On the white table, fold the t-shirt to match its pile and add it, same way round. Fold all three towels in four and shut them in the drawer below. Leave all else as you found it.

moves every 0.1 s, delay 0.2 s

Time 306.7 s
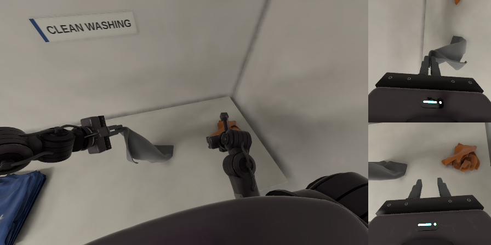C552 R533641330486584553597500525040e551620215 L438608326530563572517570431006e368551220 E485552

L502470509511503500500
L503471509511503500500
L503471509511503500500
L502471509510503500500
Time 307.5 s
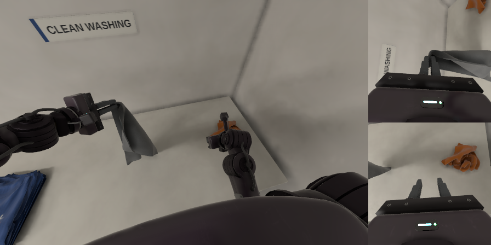C552 R533641330486584553597500525040e551620215 L439584335537539584512588454006e368550215 E485552

hold
hold
hold
hold
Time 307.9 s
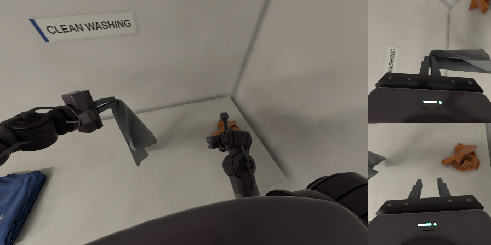C552 R533641330486584553597500525040e551620215 L439583335537538585512588455006e368550215 E485552

hold
hold
hold
hold
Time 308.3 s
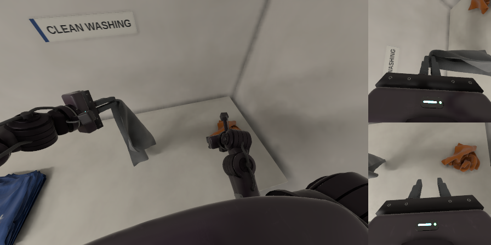C552 R533641330486584553597500525040e551620215 L439583335537538585512588455006e368550215 E485552

hold
hold
hold
hold
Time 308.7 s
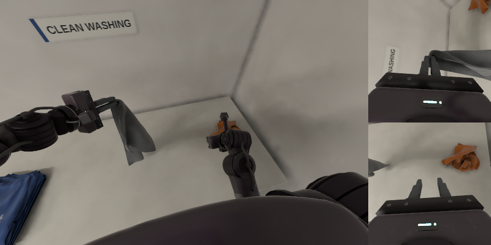C552 R533641330486584553597500525040e551620215 L439583335537538585512588455006e368550215 E485552

hold
hold
hold
hold
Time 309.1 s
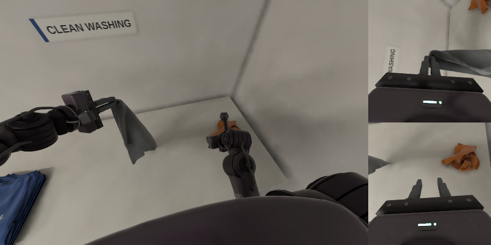C552 R533641330486584553597500525040e551620215 L439583335537538585512588455006e368550215 E485552

hold
hold
hold
hold
